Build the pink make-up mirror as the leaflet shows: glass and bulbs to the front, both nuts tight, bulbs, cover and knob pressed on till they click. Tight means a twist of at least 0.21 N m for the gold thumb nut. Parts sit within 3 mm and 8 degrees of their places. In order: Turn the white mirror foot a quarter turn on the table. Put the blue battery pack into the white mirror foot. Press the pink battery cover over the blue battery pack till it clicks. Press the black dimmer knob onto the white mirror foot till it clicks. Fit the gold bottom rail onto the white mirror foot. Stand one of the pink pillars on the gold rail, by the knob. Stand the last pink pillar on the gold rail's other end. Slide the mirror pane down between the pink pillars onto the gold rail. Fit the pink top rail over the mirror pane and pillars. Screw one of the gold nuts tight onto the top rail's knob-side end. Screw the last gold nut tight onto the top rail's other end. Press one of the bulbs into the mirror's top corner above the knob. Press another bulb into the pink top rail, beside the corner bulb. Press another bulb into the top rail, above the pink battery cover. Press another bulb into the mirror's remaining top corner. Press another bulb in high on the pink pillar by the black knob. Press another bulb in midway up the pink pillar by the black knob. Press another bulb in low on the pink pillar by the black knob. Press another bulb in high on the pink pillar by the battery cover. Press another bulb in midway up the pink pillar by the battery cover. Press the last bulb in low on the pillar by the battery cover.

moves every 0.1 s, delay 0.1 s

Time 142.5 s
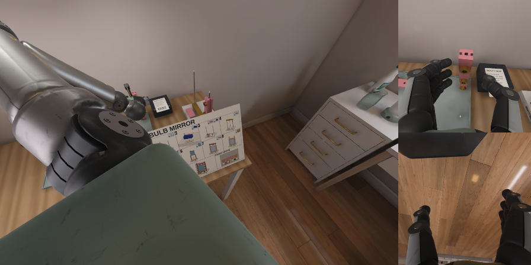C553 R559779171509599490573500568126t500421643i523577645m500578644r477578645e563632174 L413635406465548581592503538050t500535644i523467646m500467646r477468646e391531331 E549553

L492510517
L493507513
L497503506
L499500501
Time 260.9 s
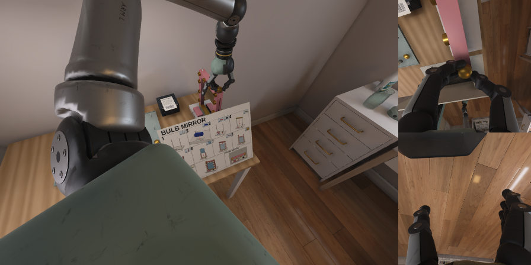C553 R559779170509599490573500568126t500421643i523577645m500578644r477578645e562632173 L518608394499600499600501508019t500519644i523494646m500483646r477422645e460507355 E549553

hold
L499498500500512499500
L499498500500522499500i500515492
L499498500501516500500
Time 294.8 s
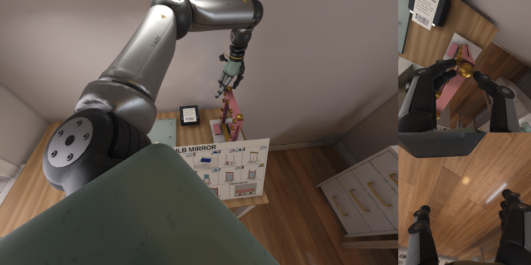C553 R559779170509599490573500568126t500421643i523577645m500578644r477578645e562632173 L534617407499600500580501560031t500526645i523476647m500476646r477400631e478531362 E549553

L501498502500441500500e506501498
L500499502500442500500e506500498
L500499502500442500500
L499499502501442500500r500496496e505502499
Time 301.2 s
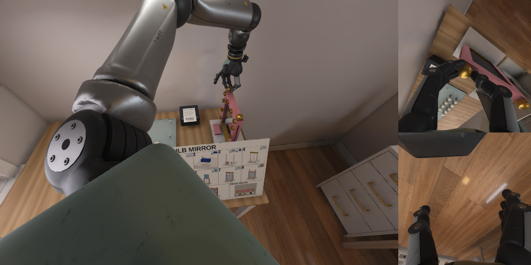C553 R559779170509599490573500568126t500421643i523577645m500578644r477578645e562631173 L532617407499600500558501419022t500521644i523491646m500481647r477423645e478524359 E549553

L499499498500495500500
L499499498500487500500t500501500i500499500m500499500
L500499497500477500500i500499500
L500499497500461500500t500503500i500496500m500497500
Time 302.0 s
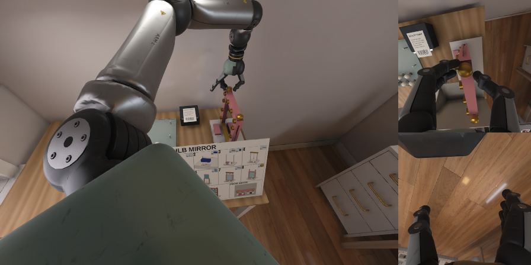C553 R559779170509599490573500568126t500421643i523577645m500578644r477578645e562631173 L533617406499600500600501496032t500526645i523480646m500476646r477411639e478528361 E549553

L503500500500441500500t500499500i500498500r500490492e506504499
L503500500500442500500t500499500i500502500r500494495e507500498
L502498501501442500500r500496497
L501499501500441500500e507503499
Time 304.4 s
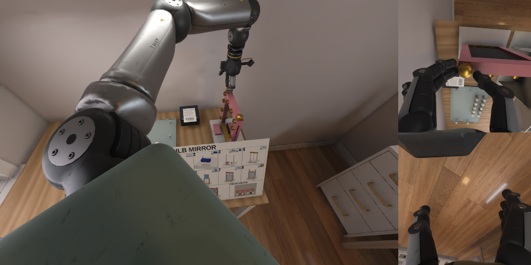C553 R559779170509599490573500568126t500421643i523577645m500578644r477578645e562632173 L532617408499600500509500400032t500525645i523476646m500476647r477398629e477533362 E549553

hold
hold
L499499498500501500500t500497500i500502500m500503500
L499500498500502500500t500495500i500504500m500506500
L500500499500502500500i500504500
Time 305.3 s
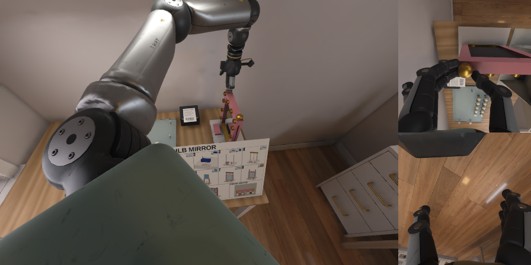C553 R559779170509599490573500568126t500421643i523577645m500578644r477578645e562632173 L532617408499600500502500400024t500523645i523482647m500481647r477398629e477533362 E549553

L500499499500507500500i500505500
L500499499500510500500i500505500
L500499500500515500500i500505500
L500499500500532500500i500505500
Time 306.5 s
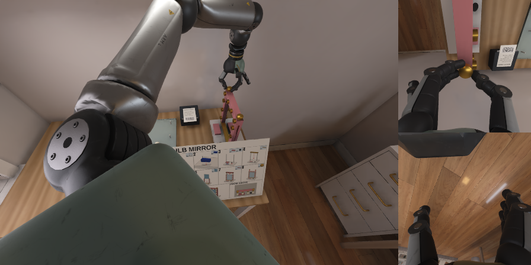C553 R559779170509599490573500568126t500421643i523577645m500578644r477578645e563631173 L534617410499600500403499523021t500522645i523492646m500483647r477406636e482526359 E549553

L503498497500558500500r500507504e504504500
L503498496500558500500r500506504
L503498496500558500500r500507504e503500499
L502498496501559500500e501501500
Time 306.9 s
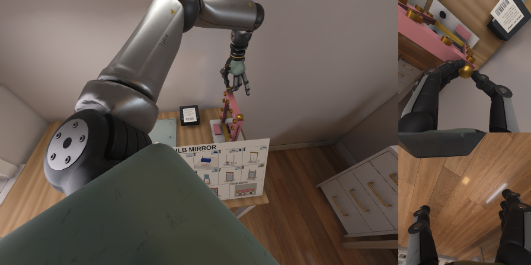C553 R559779170509599490573500568126t500421643i523577645m500578644r477578645e563631173 L535618409499600499446500584021t500521645i523492646m500483647r477412641e482526359 E549553

L501499495500559500500e500501500
L501498495500559500500r500503501e500501500
L500498495500558500500e499499500
L499498495500558500500r500503501e498498500
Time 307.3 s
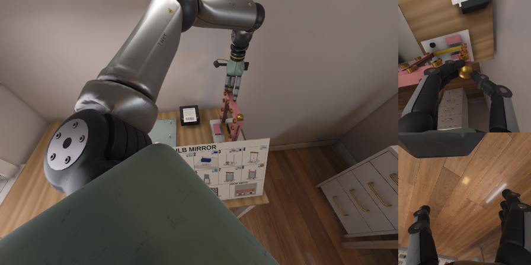C553 R559779170509599490573500568126t500421643i523577645m500578644r477578645e563631173 L535617407499600500531501595021t500521645i523492646m500483647r477419644e481526359 E549553

L499498495500559500500r500503501e498501501
L499498496500558500500e498499500
L498498497500556500500e499497499
L498498497500556500500e499499500
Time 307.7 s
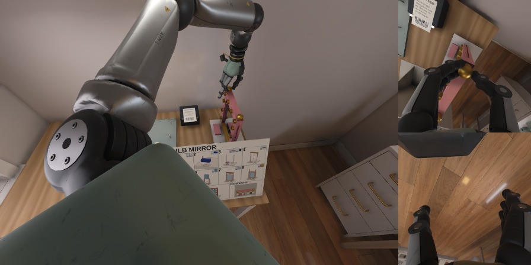C553 R559779170509599490573500568126t500421643i523577645m500578644r477578645e563632173 L534618407499600500593501537021t500521644i523492646m500482647r477422645e480525359 E549553

L498498497500555500500e499500500
L497498498500556500500e499500500
L497498499500557500500m500511496
L498498499500548500500e502498499
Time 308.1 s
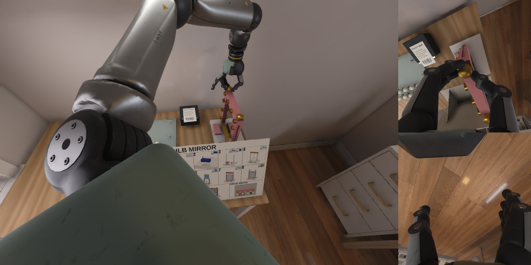C553 R559778170509599490573500568126t500421643i523577645m500578644r477578645e563631173 L533617407499600500589501455021t500521644i523491646m500482647r477422645e478524359 E549553

L499498499500538500500
L499498499500524500500
L499498498500510500500
hold
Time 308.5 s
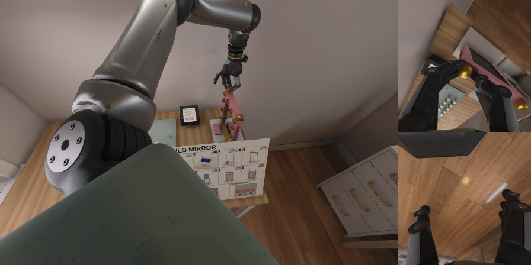C553 R559779170509599490573500568126t500421643i523577645m500578644r477578645e563631173 L532617407499600500558501418021t500521644i523491646m500482647r477422645e478523359 E549553

L500498498
hold
Lt500491497i500505498
Lt500496498i500502499m500505498
Lt500501500i500499500m500500501
L499498498500498500500m500499500
L499498498500497500500
L499499498500491500500t500501500i500499500m500500499
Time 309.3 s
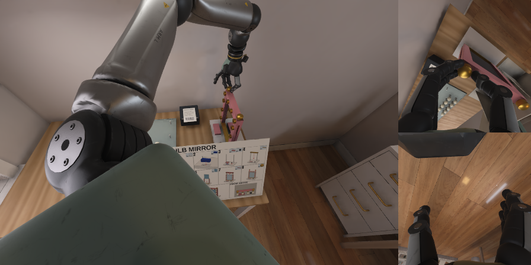C553 R559779170509599490573500568126t500421643i523577645m500578644r477578645e563631173 L532617407499600500559501419024t500522644i523490646m500480648r477422645e478523359 E549553

L500499497500482500500t500502500m500499500
L500499497500467500500t500506500i500494499m500496499r500497499
L500499497500452500500t500505500i500488500m500496499r500488494
L501499497500445499500t500503500i500485500r500486492
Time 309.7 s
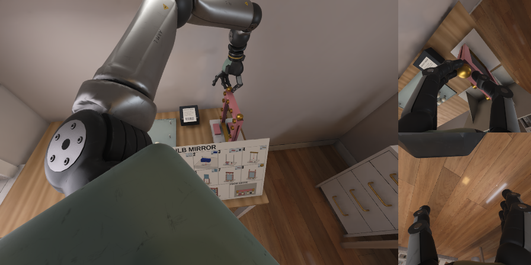C553 R559779170509599490573500568126t500421643i523577645m500578644r477578645e562631173 L532617407498600500579501439028t500524645i523488646m500478647r477421644e478524360 E549553

L502499497500441499500t500500501i500489500m500499500r500487492
L503499498500442500500t500499500i500497500m500501500r500488491
L503499500500442500500r500490493
L503499500500442500500t500499500r500493494e508506500
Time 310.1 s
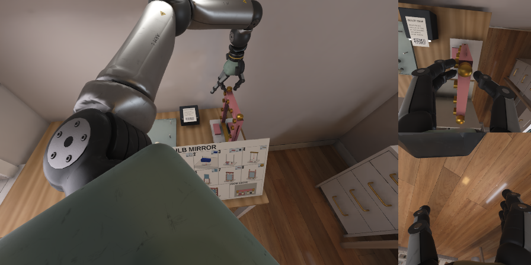C553 R559779170509599490573500568126t500421643i523577645m500578644r477578645e563631173 L534617406499600500598501521033t500526645i523475646m500476646r477405635e478529361 E549553

L502499500500441500500r500496497
L502498501500442500500e508501498
L501499502500442500500e509500498
L501499502501443500500e508502499
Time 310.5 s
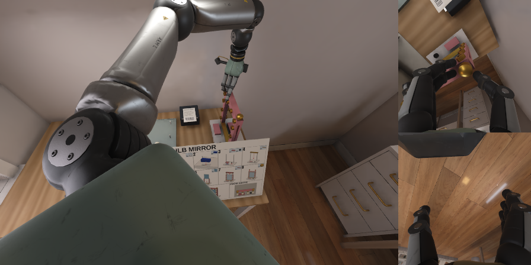C553 R559779170509599490573500568126t500421643i523577645m500578644r477578645e563631173 L535617407499600499545501589031t500525645i523476646m500477646r477397629e479531361 E549553

L500499502500442500500e506500498
L498499502500442500500
L498498502500441500500e504502499
L497500502500441500500
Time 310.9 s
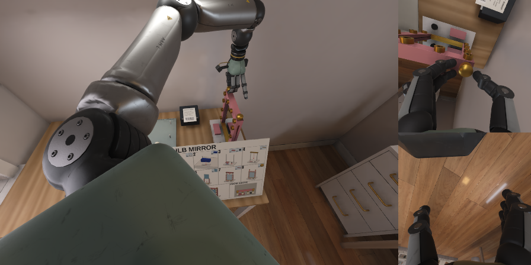C553 R559779170509599490573500568126t500421643i523577645m500578644r477578645e563631173 L535617409499600500461500592031t500525645i523476646m500477646r477397629e481532361 E549553

L497499501500442500500e502501499
L496499500500442500500
L496498500501441500500e499500500
L495500499500442500500e498502501
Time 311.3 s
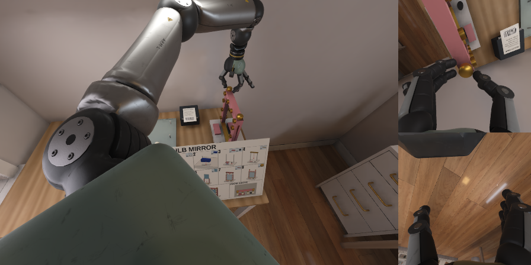C553 R559778170509599490573500568126t500421643i523577645m500578644r477578645e563631173 L535617410499600500404499528031t500525645i523476646m500477646r477397629e481532361 E549553

L496498499500444499500e497501501
L496499498500445500500e497504501
L497499497500444500500e498500500
L497499497500445500500
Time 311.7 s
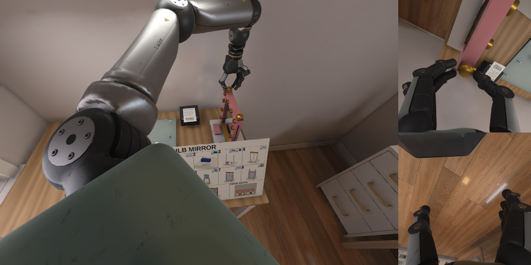C553 R559779170509599490573500568126t500421643i523577645m500578644r477578645e562631173 L533617410499600500416499445031t500525645i523476646m500477646r477397629e479533362 E549553

L497498496501445500500e498501501
L498499496501449500500e497498500
L498499496500458499500e500496500
L499499497500471499500e500499500
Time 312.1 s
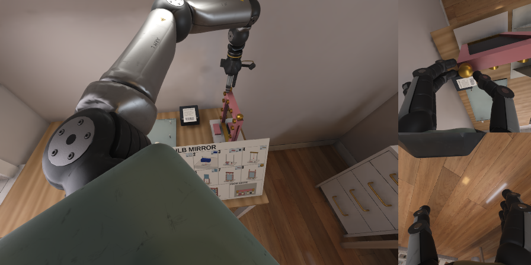C553 R559779170509599490573500568126t500421643i523577645m500578644r477578645e562631173 L532617409498600500482500402031t500525645i523476646m500477646r477397629e477533362 E549553

L499499498500485500500
hold
hold
L500500498500502500500t500499500
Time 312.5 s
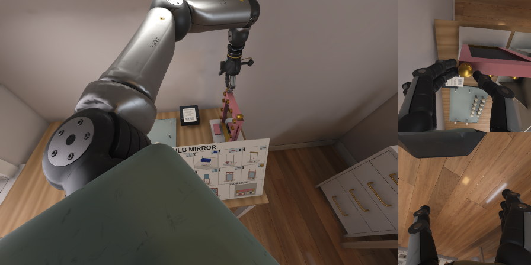C553 R559779170509599490573500568126t500421643i523577645m500578644r477578645e562631173 L532617408499600500510500400031t500525645i523476646m500477646r477397629e477532362 E549553

Lt500496500i500503500m500504500
L499500499500502500500t500495500i500504500
L499499499500503500500t500495500m500504500
L499499499500504500500t500498500i500504500m500504500
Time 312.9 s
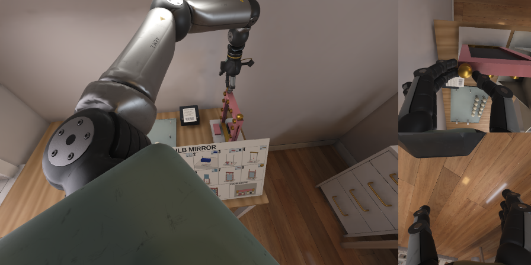C553 R559779170509599490573500568126t500421643i523577645m500578644r477578645e562631173 L532617408499600500507500400026t500523645i523478646m500479646r477397629e477532362 E549553

L499499499501504500500t500501500i500504501m500504501
L499499499501505500500m500499500
L499499499500507500500i500504501
L500499500500510500500i500506500
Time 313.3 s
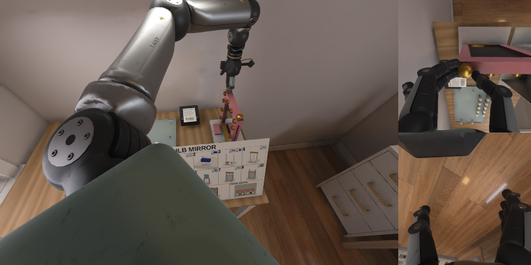C553 R559779170509599490573500568126t500421643i523577645m500578644r477578645e562631173 L532617408499600500501500400024t500523645i523482647m500481647r477397629e477532362 E549553

L500499500500516500500i500506500
L501499500500533500500i500507500
L501499501500549500500t500499500i500506500e508491496
L502498501500557500500i500507499
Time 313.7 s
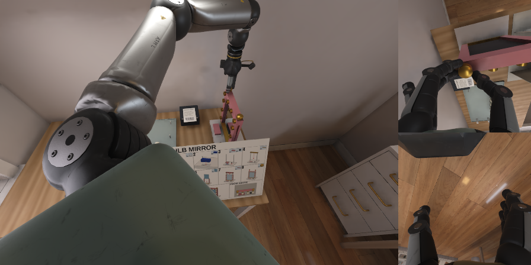C553 R559779170509599490573500568126t500421643i523577645m500578644r477578645e562631173 L532618409499600500471500404026t500523645i523489647m500480647r477397629e478531362 E549553

L502498501500557500500t500497499i500503498m500502499
L502499500500556500500t500492498i500504498m500505499r500502502
L502499501500557500500t500489496i500506496m500508498r500506505
L503499500500556500500t500488496i500507497r500508506
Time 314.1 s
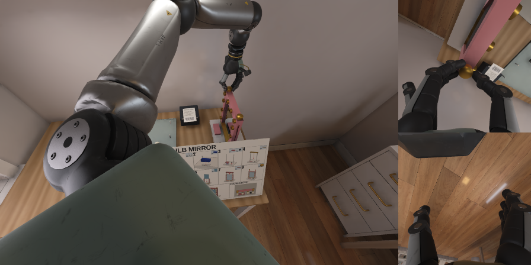C553 R559779170509599490573500568126t500421643i523577645m500578644r477578645e563631173 L533617410499600500409499459024t500523645i523493646m500481646r477398630e480527360 E549553

L504499499500556500500i500507497m500507498r500507505e507500498
L504498499500556500500r500506505e504503499
L503499498500558500500r500507504e504504500
L503499497500558500500r500507504
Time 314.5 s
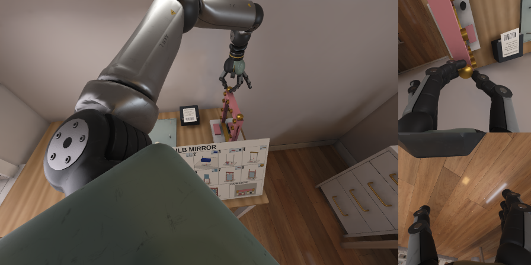C553 R559779170509599490573500568126t500421643i523577645m500578644r477578645e563631173 L534618409499600499409499542021t500522645i523494646m500482646r477406636e482526359 E549553

L503499497500558500500r500504502e502500499
L503498496500559500500e500500499
L502498496500558500500e500502500
L501499495500558500500e499500500
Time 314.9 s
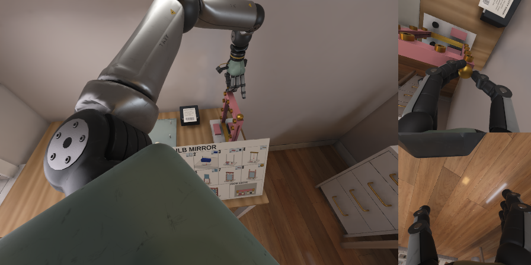C553 R559779170509599490573500568126t500421643i523577645m500578644r477578645e563632173 L535618408499600499474500597021t500521645i523494646m500482646r477416643e482526359 E549553

L501499495500558500500e498499500
L500498495500558500500e498501501
L500498495500559500500e497501501
L499499495500559500500e498496499
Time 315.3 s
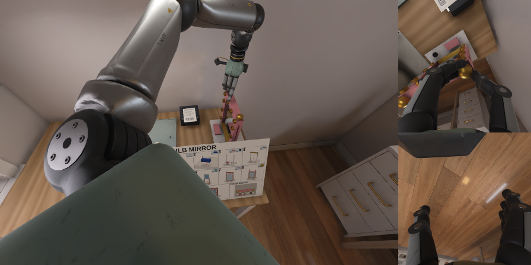C553 R559779170509599490573500568126t500421643i523577645m500578644r477578645e562631173 L534618407498600500567501575021t500521645i523494646m500482646r477416643e480526360 E549553

L498498496500557500500e499499500
L498498496499557500500e499500500
L498499497499555500500e499500500
L498498498500555500500
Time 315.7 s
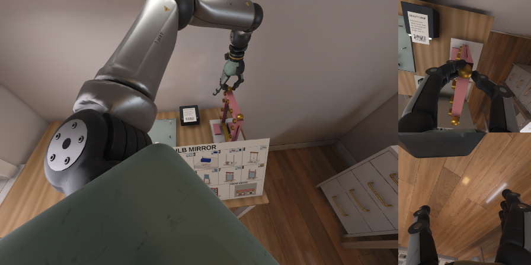C553 R559779170509599490573500568126t500421643i523577645m500578644r477578645e562631173 L533618407498600500600502509021t500521645i523494646m500482646r477416643e479525359 E549553

L497498498500556500500m500509497e500498499
L498499499500550500500
L498499499500539500500e500501500
L499498498500526500500
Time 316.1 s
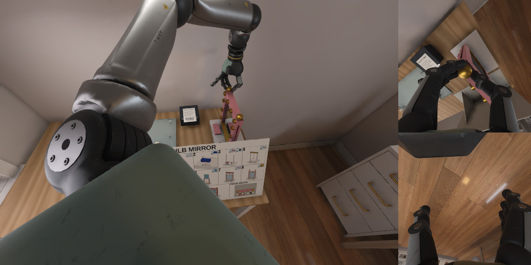C553 R559779170509599490573500568126t500421643i523577645m500578644r477578645e562631173 L532618407499600500575501434021t500521645i523494646m500482646r477416643e478523359 E549553

L499498498
L499498498500503500500
hold
hold
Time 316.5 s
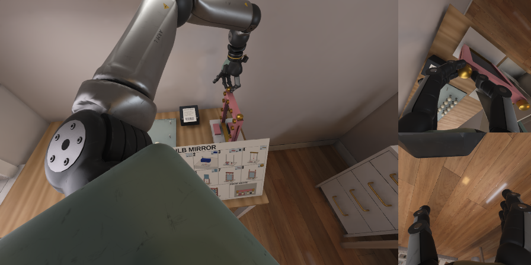C553 R559779170509599490573500568126t500421643i523577645m500578644r477578645e562631173 L532618407499600500557501418021t500521645i523494646m500482646r477416643e478523359 E549553

L499498498500499500500t500495499i500503499m500505499r500497499
L499498498500498500500t500500499i500501500m500501500r500499500
L499499497500497500500t500501500i500499500m500499500
L499499497500495500500r500502501
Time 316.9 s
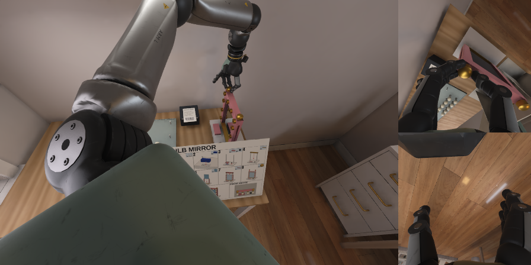C553 R559779170509599490573500568126t500421643i523577645m500578644r477578645e562631173 L532618407498600500558501419023t500522645i523493646m500481647r477415643e478523359 E549553

L499499497500487500500t500501500i500499500m500499500r500501500
L499499497500476500500i500498500r500499499
L500499497500461500500t500505500i500493500m500495500r500497499
L501499496500448499500i500487500m500494500r500490494
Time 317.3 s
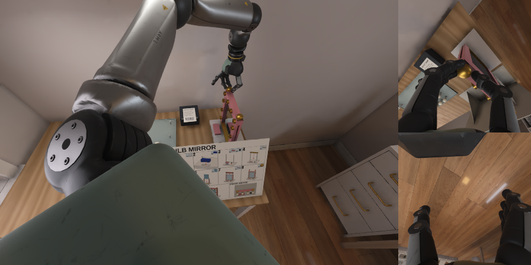C553 R559779170509599490573500568126t500421643i523577645m500578644r477578645e562631173 L533617407499600500578501437026t500523645i523491646m500478647r477416643e478524360 E549553

L501499496500442499500t500503500i500482500r500487491
L501499497500440500500i500484500m500499500r500491493
L502500499500441500500t500499500i500494500m500502500r500495496
L503500500500442500500i500501500m500503500r500496496
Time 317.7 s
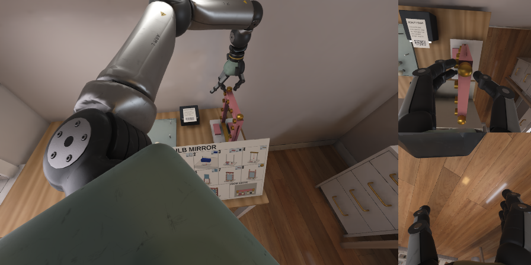C553 R559779170509599490573500568126t500421643i523577645m500578644r477578645e563631173 L534617406499600500598501518035t500526645i523474646m500474647r477406636e478529361 E549553

L503499501500441500500e508505499
L503499501500441500500e509498497
L501499501500441500500r500495496
L501498501500442500500e506501498
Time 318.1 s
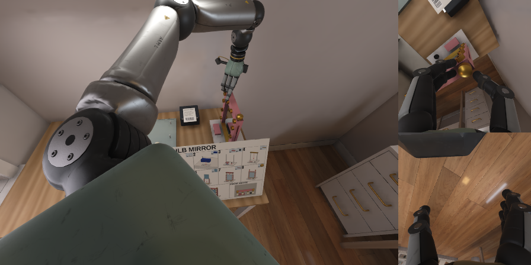C553 R559779170509599490573500568126t500421643i523577645m500578644r477578645e562632173 L535618407499600500548501588031t500525645i523476646m500476647r477406636e480531361 E549553

L500499502501442500500
L500499502501442500500r500496497e506502499
L498500502500441500500r500496497e505499498
L498498503500442499500r500496496
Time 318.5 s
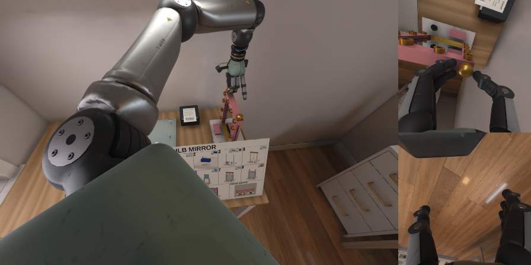C553 R559779170509599490573500568126t500421643i523577645m500578644r477578645e562631173 L535618408499600500462500593031t500525645i523476646m500476647r477401633e481532361 E549553

L497498502500442499500r500497497e502502500
L496499501500442500500r500496497
L496499500500442500500e501501500
L496500499500442500500r500497497e499503501
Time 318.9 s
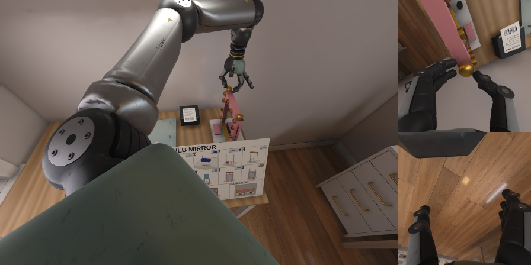C553 R559779170509599490573500568126t500421643i523577645m500578644r477578645e563631173 L535617410499600500404499529031t500525645i523476646m500476647r477399631e481532361 E549553

L496498499501444500500r500499499e498503501
L495499498500443500500e498502501
L496499497500444500500e498500500
L497499497500444500500e498500500
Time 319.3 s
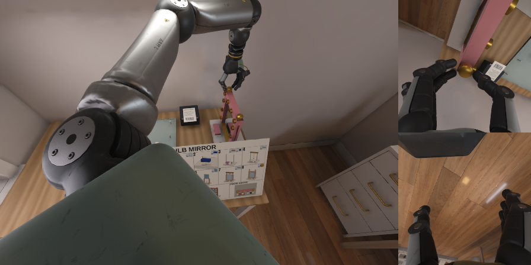C553 R559779170509599490573500568126t500421643i523577645m500578644r477578645e562632173 L533617410499600500415499447031t500525645i523476646m500476647r477397629e480533362 E549553

L497499497500445500500
L497498496500444500500e497500500
L498499496501452500500e497495499
L499498496501463500500e500498500
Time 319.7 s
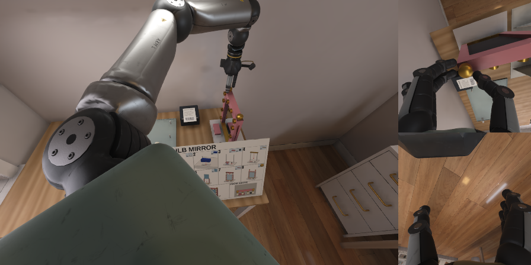C553 R559779170509599490573500568126t500421643i523577645m500578644r477578645e563631173 L532617409498600500482499402031t500525645i523476646m500476647r477397629e478533362 E549553

L499499497500478500500e501501500
L499500498500491499500
hold
L500499499500500500500
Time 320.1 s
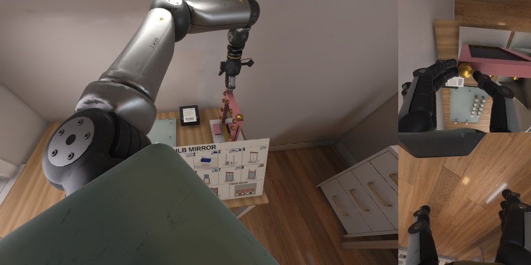C553 R559779170509599490573500568126t500421643i523577645m500578644r477578645e562632173 L532618408499600500510500400031t500525645i523476646m500476647r477397629e477533362 E549553

hold
hold
L499499498500501500500m500501500
L499499498500502500500t500496500i500503500m500505500
